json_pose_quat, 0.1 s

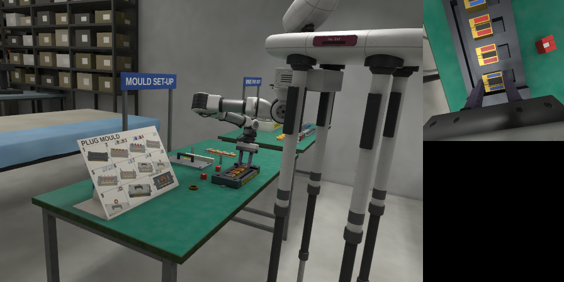R 495 -122 48, -5 25 -97, 98 21 0, 40. Base. Camera -379 1186 523, 63 -74 -22, -75 -66 6
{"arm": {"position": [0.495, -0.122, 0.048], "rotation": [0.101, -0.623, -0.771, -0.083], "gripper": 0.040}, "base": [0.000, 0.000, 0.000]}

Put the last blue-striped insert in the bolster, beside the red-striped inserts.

{"arm": {"position": [0.495, -0.122, 0.032], "rotation": [0.101, -0.623, -0.772, -0.079], "gripper": 0.030}}
